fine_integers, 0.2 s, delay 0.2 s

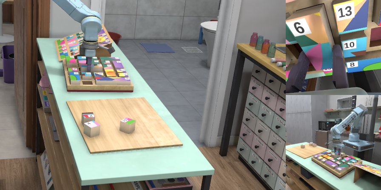R 567 265 67, 1 0 -100, 18 -98 0, 39. Base. Camera 678 -1659 763, 6 92 -39, 99 -3 10
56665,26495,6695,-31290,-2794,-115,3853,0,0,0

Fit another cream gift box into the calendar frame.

56579,26528,5779,-31282,-2789,-117,3279,-3,8,1
